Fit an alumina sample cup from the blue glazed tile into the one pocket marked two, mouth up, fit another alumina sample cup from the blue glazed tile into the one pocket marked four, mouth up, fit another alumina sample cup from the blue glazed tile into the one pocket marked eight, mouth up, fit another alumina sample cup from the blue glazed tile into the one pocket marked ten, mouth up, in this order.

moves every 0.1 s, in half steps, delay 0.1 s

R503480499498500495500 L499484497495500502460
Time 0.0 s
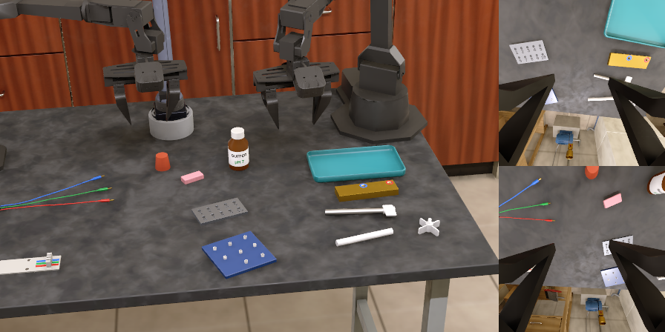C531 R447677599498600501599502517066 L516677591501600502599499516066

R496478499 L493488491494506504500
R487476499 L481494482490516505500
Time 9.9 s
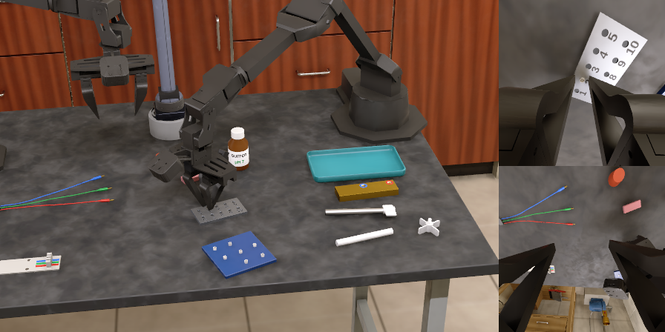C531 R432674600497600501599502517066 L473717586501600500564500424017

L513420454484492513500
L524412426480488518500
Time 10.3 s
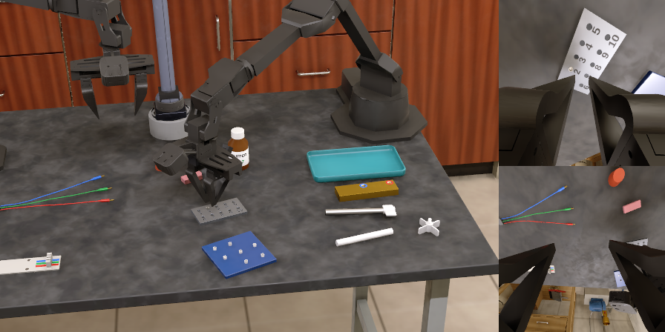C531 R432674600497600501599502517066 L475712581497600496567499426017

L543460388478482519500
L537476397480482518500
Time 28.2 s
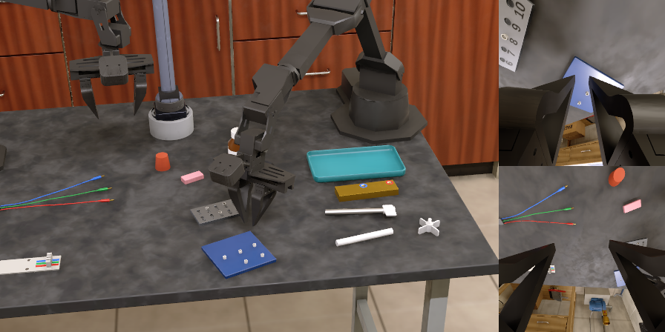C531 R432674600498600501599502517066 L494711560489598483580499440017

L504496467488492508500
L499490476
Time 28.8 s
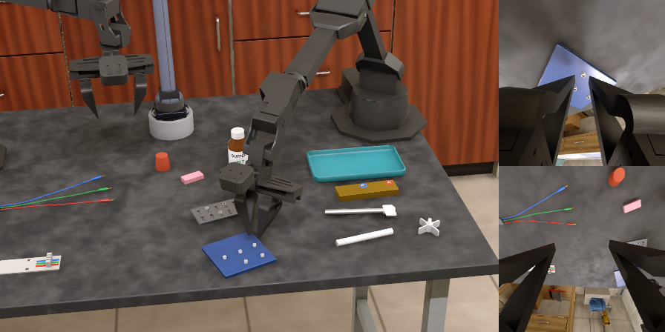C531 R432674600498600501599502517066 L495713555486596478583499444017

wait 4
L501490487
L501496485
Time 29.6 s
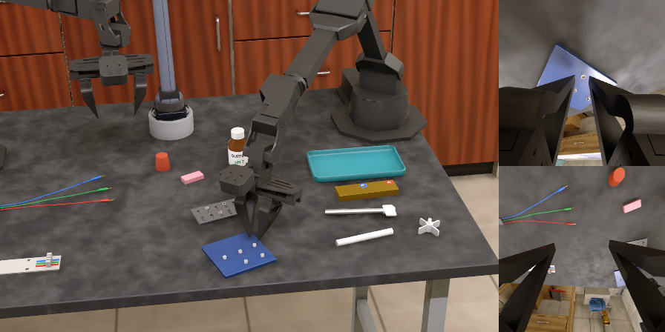C531 R432674600498600501599502517066 L495714555486596478583499444017

L498498484
L498494484
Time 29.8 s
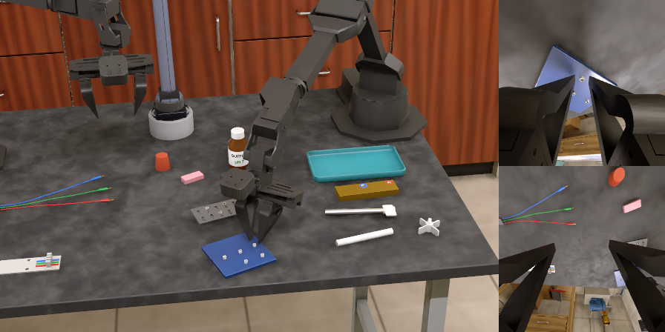C531 R432674600498600501599502517066 L495716554486597478583499444017

hold
hold
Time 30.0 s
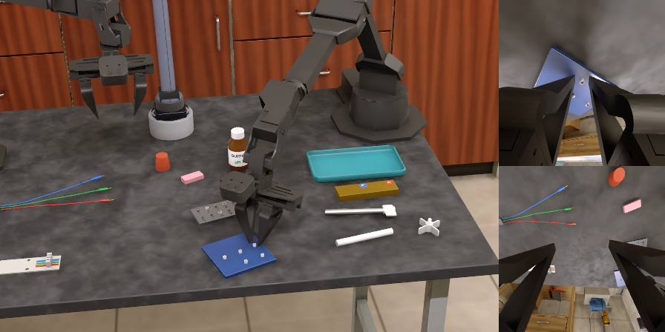C531 R432674600498600501599502517066 L495717554486597478583499444017

L497482486495500502493
hold
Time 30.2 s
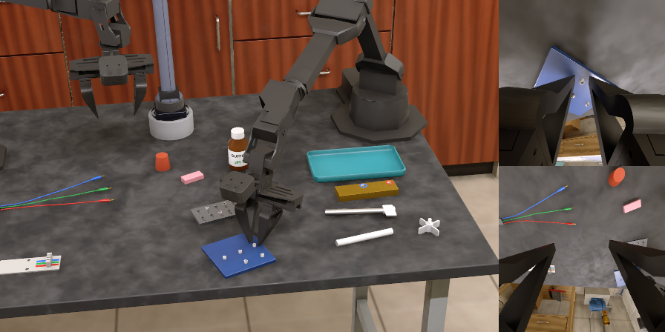C531 R432674600498600501599502517066 L495717554486597478583499444017

L496482488495500502495
hold
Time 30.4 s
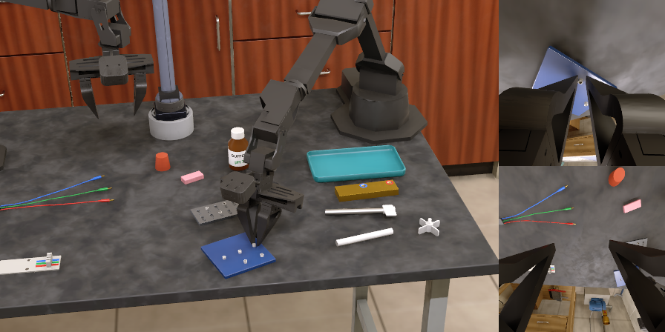C531 R432674600498600501599502517066 L496717554486597478583499444006

L495482490495500502497
hold
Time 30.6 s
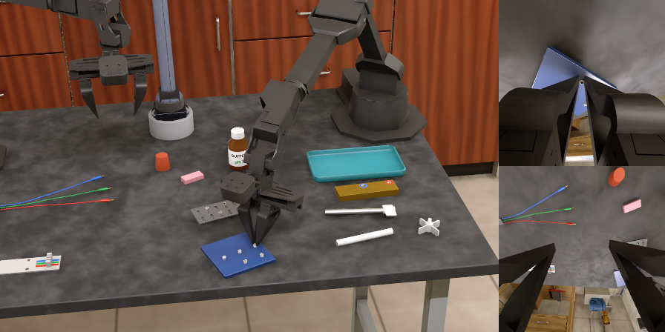C531 R432674600498600501599502517066 L496717554486597478583499444006

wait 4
L491462496494500504500
L487444506494502504500
L487430523497506501500
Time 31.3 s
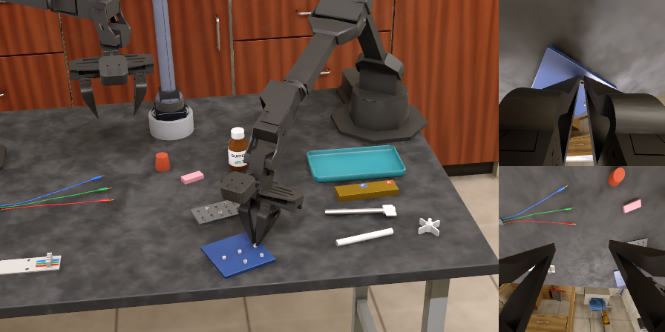C531 R432674600498600501599502517066 L496717554486597478583499444005

L484420543500510500500
L482424568503512497500
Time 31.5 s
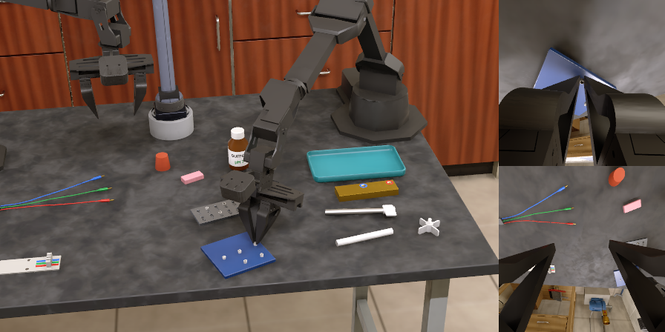C531 R432674600498600501599502517066 L496716555487597479583499444005

L482436587507514494500
L480450602510516491500
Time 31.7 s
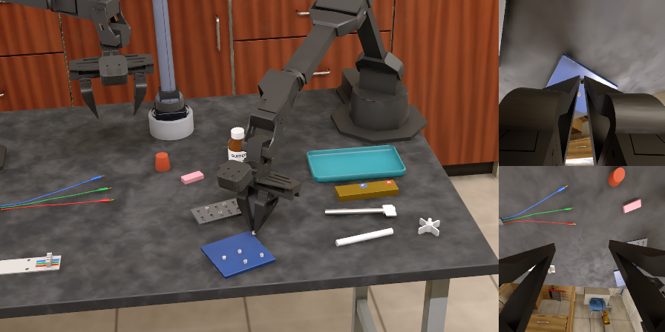C531 R432674600498600501599502517066 L495712560488597481581499442005

L478462607510516491500
L476474602510516491500
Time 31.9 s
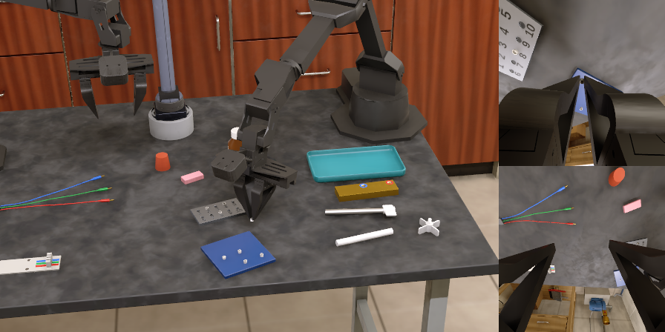C531 R432674600498600501599502517066 L494710570491599487578499437005

L474482591510516491500
L472494568509514493500
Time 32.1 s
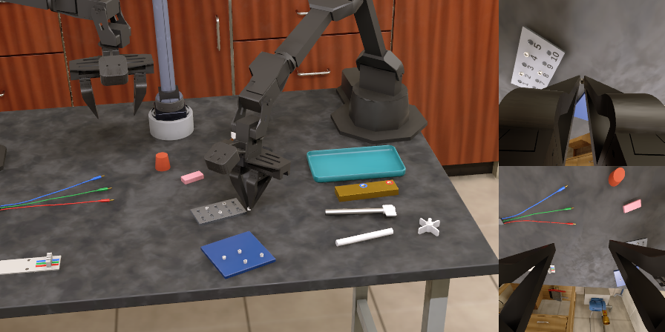C531 R432674600498600501599502517066 L493710576493599491576499435005

L471504547509512493500
L475504527506508496500
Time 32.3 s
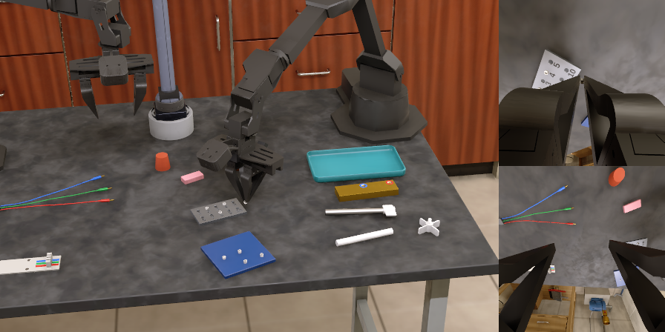C531 R432674600498600501599502517066 L491712583497600495573499431005

L480508514
L481498499
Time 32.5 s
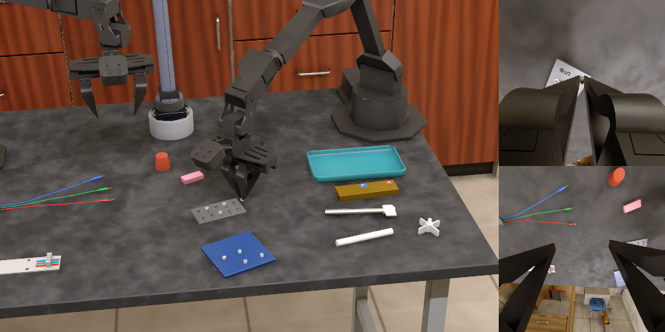C531 R432674600498600501599502517066 L490713586499600498571499429005

L483492494
hold
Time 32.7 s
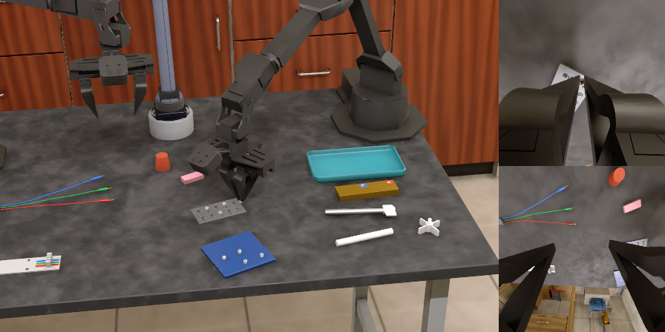C531 R432674600498600501599502517066 L489715587500600499570500429005

hold
hold
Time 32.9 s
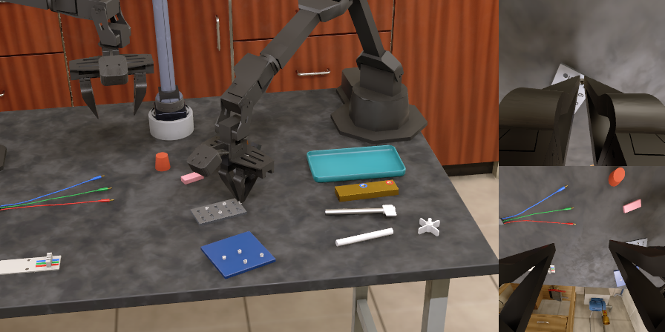C531 R432674600498600501599502517066 L489715587500600500570500429005

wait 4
L485486488
L485488484
L485492484
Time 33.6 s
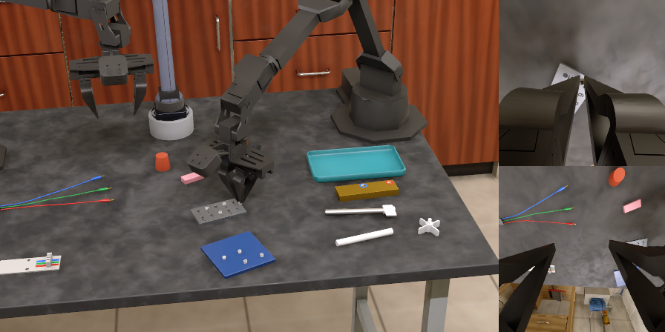C531 R432674600498600501599502517066 L489715587500600500570500429005

L485492484
L487492484
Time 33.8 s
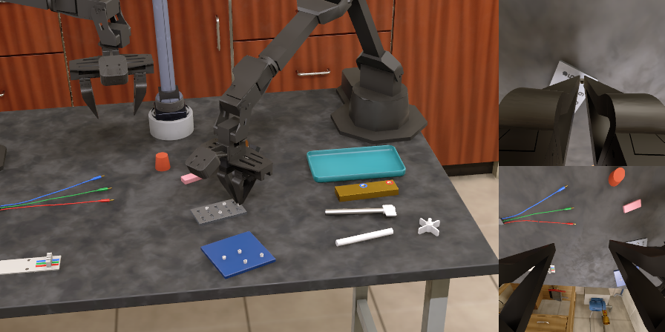C531 R432674600498600501599502517066 L488716586500600500570500429005

L487490484
L487488484
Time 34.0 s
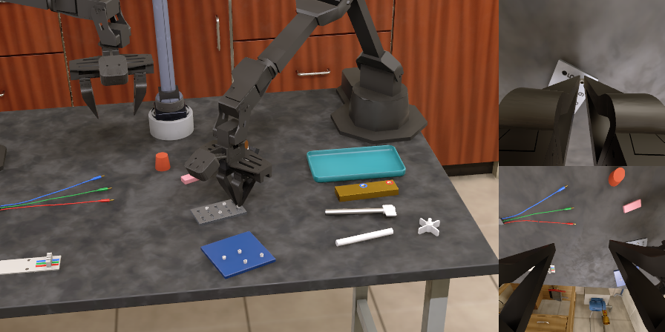C531 R432674600498600501599502517066 L488717586500600500570500429005

L486488486
L488486487
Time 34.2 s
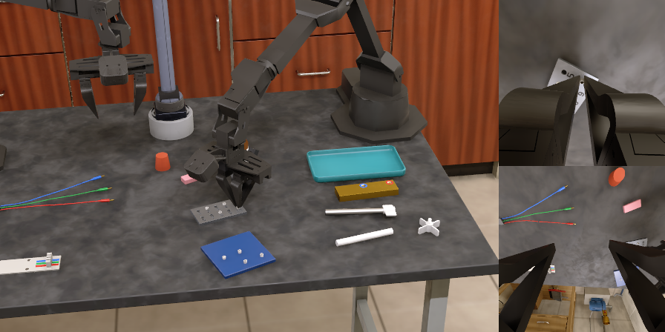C531 R432674600498600501599502517066 L487717586500600500570500429005

hold
hold
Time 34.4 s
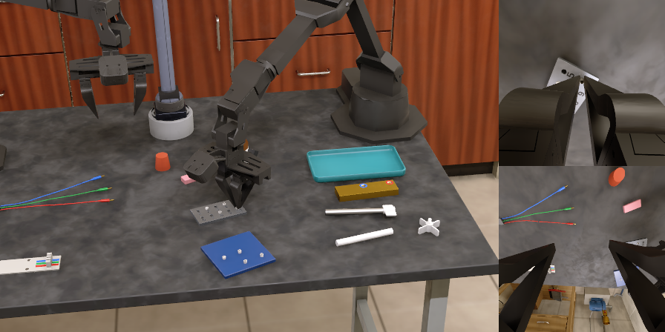C531 R432674600498600501599502517066 L487717585500600500570500429005

hold
hold
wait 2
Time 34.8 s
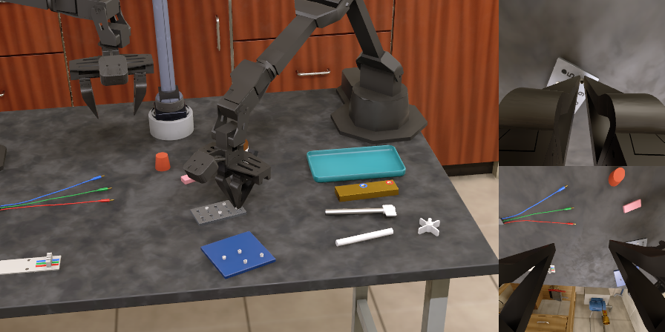C531 R432674600498600501599502517066 L487717585500600500570500429005

L489484489496500505512
hold
hold
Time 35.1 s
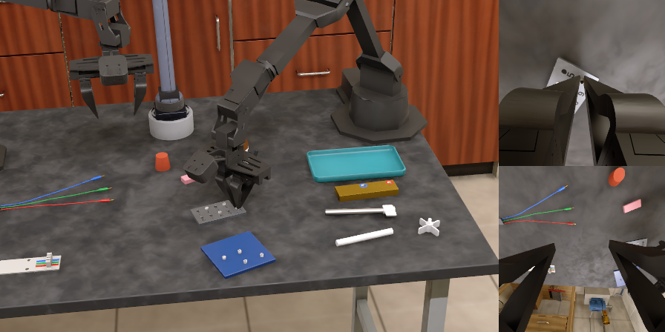C531 R432674600498600501599502517066 L487717585500600500570500429008

hold
hold
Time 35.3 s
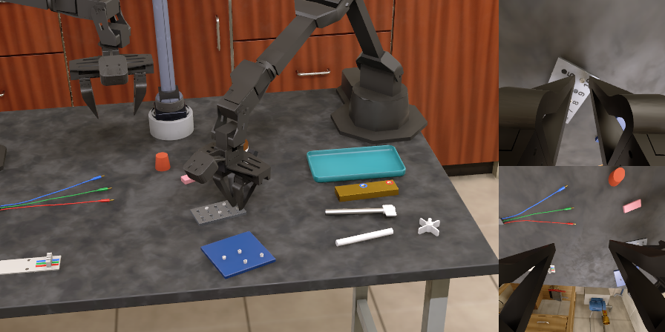C531 R432674600498600501599502517066 L487718585500600500570500429017

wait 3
L492460488493500506500
L491438490493500508540
L497416497493500506540
L503396503493500508540
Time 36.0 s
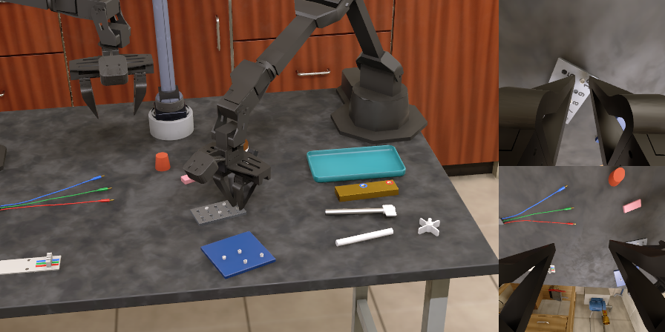C531 R432674600498600501599502517066 L487717586500600500570500429017

L509384510493500508540
L514384514493500506540
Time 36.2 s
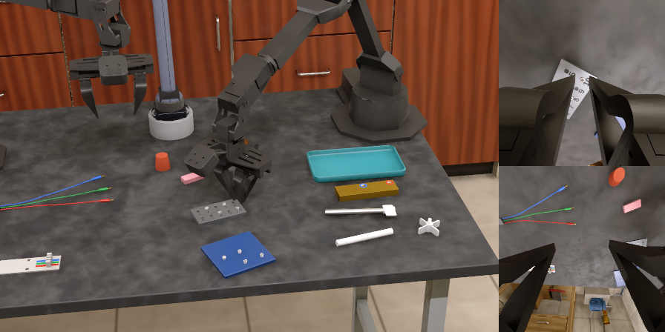C531 R432674600498600501599502517066 L488713586500600500570500429017

L517398517494500504540
L517416517494500504540
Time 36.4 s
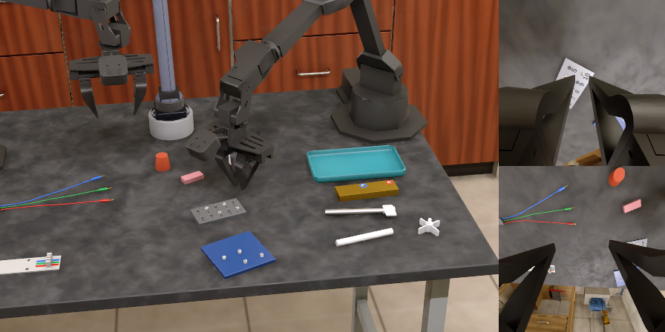C531 R432674600498600501599502517066 L489705587499600499570500429020

L511436511494500504537
hold
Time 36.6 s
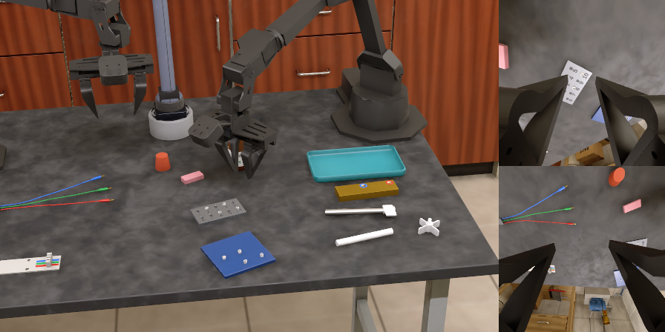C531 R432674600498600501599502517066 L490700589500600499570500429038

hold
hold
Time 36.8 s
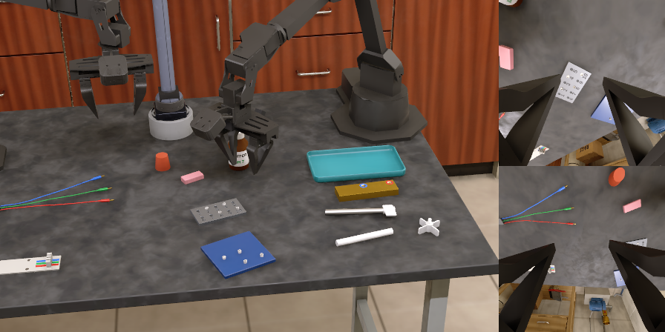C531 R432674600498600501599502517066 L491698590500600499570500429056

hold
hold
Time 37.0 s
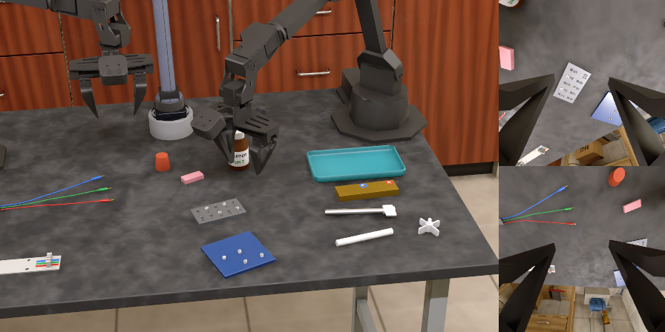C531 R432674600498600501599502517066 L491698590500600499570500429066

hold
hold
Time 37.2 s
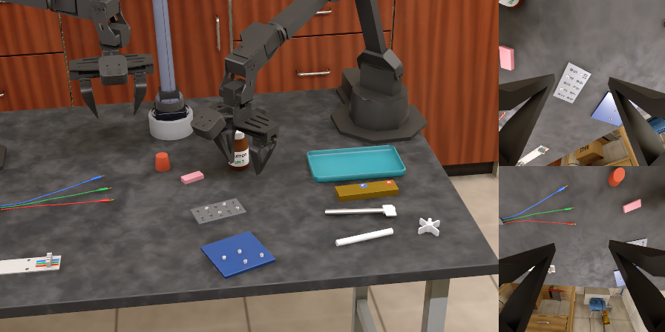C531 R432674600498600501599502517066 L491698590500600499570500429066

hold
hold
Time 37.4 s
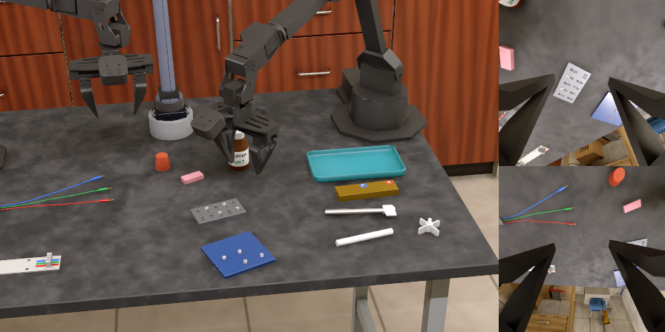C531 R432674600498600501599502517066 L491698590500600499570500429066

hold
hold
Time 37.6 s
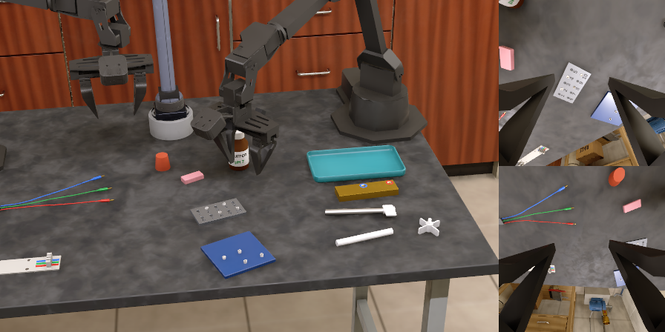C531 R432674600498600501599502517066 L491698590500600499570500429066

done
